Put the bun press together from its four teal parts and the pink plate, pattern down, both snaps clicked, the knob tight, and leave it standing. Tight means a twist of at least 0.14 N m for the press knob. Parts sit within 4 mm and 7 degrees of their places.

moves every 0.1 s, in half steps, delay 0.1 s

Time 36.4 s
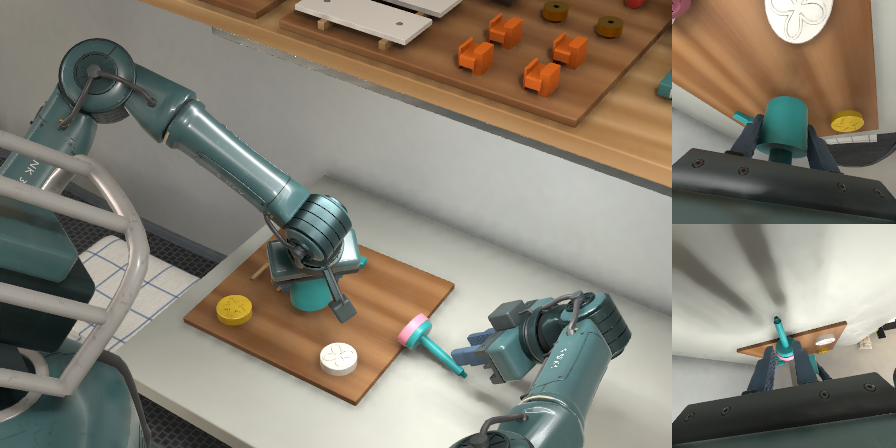C539 R535740480444567549434500425024e530687389 L487738512491584554402501481054e430658510

L500512500e503514507
hold
hold
hold
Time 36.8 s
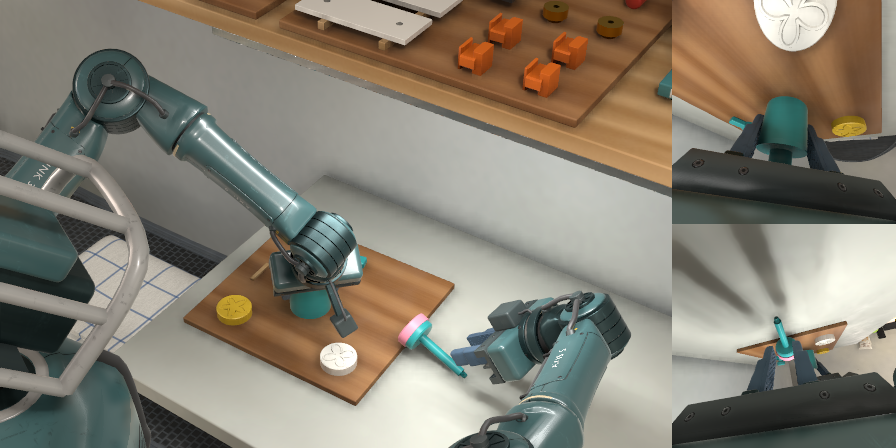C539 R535740480444567549434500425024e530687389 L487741512489583555402500481054e432661511

hold
L500502500
L500504500
L500506500
L500508500
L500508500
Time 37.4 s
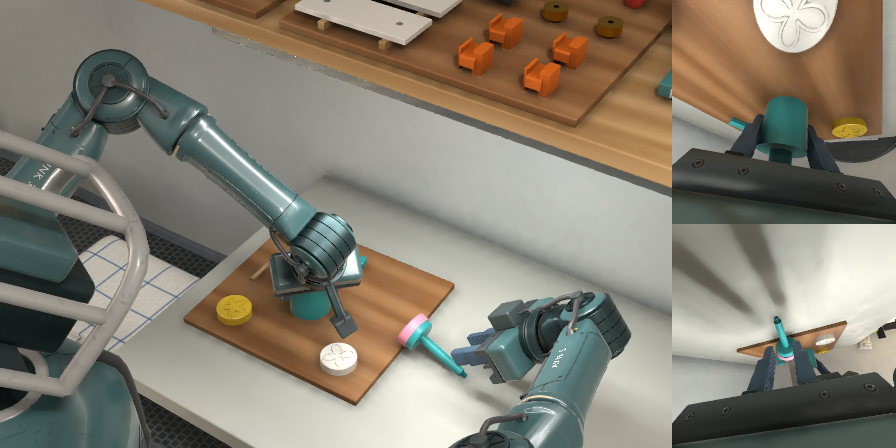C539 R535740480444567549434500425024e530687389 L487741512489583555402500481054e432662511

L500508500
L500508500
L500508500
L499508498
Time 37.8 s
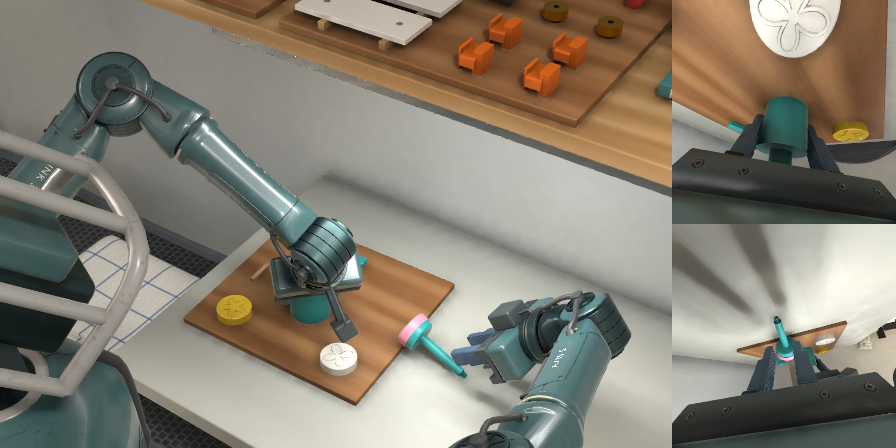C539 R535740480444567549434500425024e530687389 L487743512489583555402500481054e433663511

L500500500
hold
hold
hold
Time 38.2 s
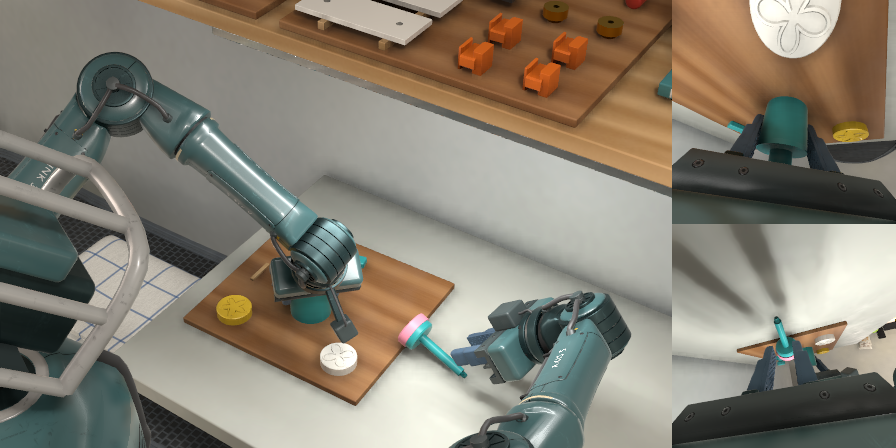C539 R535740480444567549434500425024e530687389 L487743512489583555402500481054e433663511

hold
hold
R491510510 L497500499
R481520521
R473530529
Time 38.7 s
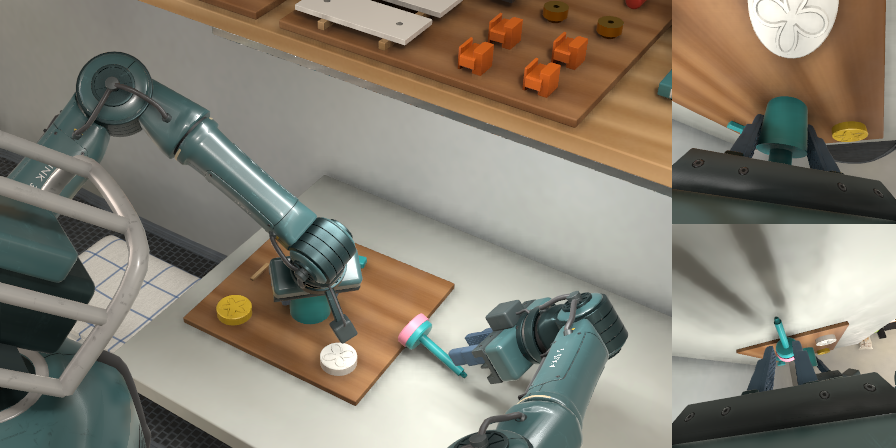C539 R534742482444567549434500425024e530687389 L487743512489583555402500481054e433663511

R471534528
R475532522499500498500
R479524518499500498497
R486518513
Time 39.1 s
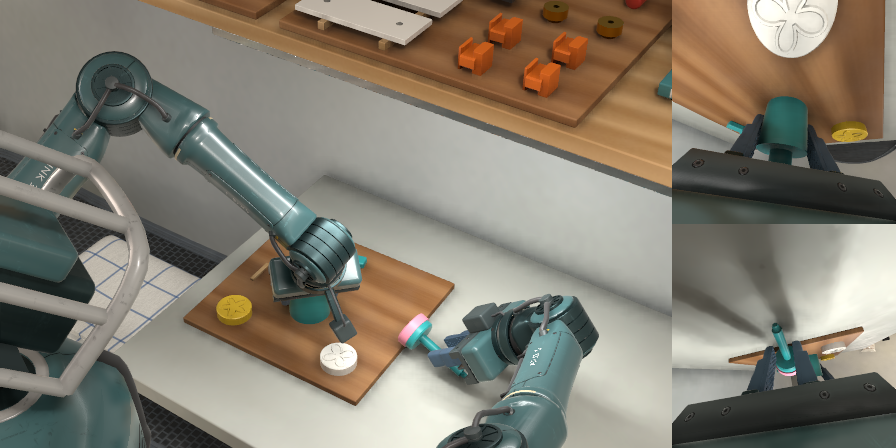C539 R528748487444567549434500425024e530690393 L487743512489583555402500481054e433663511

R491512508500500500479 L500500500500500500520
R495506504
hold
hold
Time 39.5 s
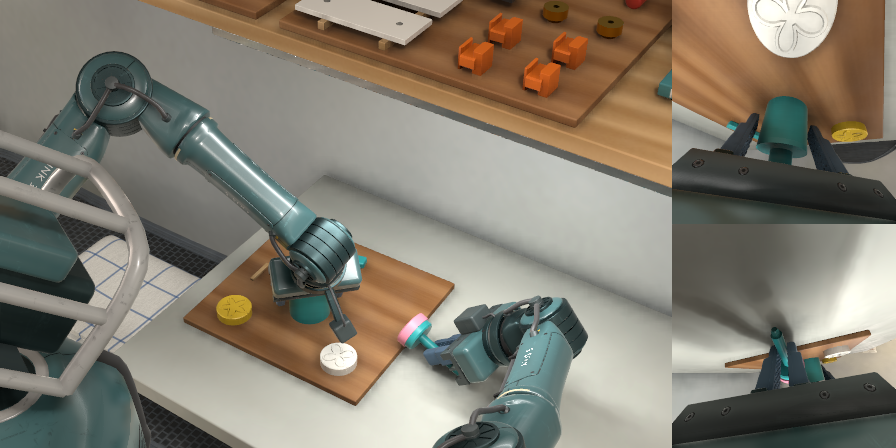C539 R526750489444567549434500425011e529691395 L487743512489583555402500481072e433663511

R501498502502500499500 L502496499
R501474502507494495500 L503474488497500499500
R499448503516486486500 L506452473491496495500
R495440504536470469500 L506446469473488488500
